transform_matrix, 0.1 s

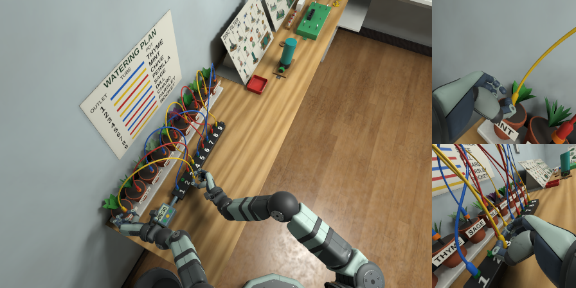R 718 -127 74, 83 47 -31, 49 -87 -1, 2, tips 16 28 91, 17 47 91, 6 37 53, -9 36 47. L 773 163 144, 90 -23 -36, -30 -95 -12, 6, tips 15 -25 90, 15 -49 91, 5 -38 53, -8 -36 46. Base. Camera 339 104 1151, 34 -34 -88, -71 -70 -1
right matrix: 0.273 0.489 0.828 0.718 0.143 -0.872 0.468 -0.127 0.951 -0.009 -0.308 0.074; gripper: 0.002; thumb: 0.016 0.028 0.091; index: 0.017 0.047 0.091; middle: 0.006 0.037 0.053; ring: -0.009 0.036 0.047
left matrix: 0.317 -0.295 0.901 0.773 -0.215 -0.948 -0.235 0.163 0.924 -0.119 -0.364 0.144; gripper: 0.006; thumb: 0.015 -0.025 0.090; index: 0.015 -0.049 0.091; middle: 0.005 -0.038 0.053; ring: -0.008 -0.036 0.046
base: 0.000 0.000 0.000

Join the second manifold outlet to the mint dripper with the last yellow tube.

right matrix: 0.273 0.489 0.828 0.717 0.143 -0.872 0.468 -0.128 0.951 -0.009 -0.308 0.074; gripper: 0.000; thumb: 0.017 0.035 0.088; index: 0.017 0.040 0.087; middle: 0.006 0.038 0.053; ring: -0.009 0.037 0.047
left matrix: 0.324 -0.296 0.899 0.741 -0.210 -0.949 -0.237 0.172 0.923 -0.112 -0.369 0.162; gripper: 0.012; thumb: 0.014 -0.022 0.090; index: 0.014 -0.056 0.092; middle: 0.005 -0.038 0.058; ring: -0.008 -0.034 0.052
